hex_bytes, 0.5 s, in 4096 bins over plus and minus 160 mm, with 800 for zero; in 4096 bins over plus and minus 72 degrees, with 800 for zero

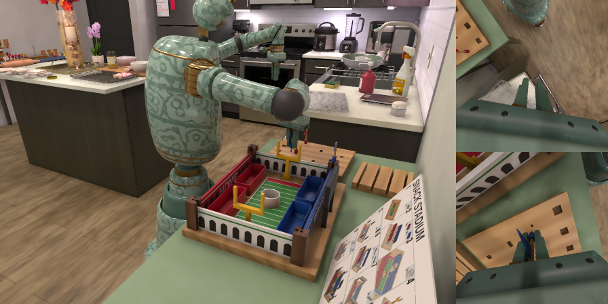R 247 475 1121, 1 100 0, -73 1 68, 12. L 230 299 1552, -1 100 -1, -30 0 95, 15. Base. Camera 566, 0 41 91, 100 0 0

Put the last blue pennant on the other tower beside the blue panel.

9C96C93097FB8047F2FF6800800800800800800DC3800800800
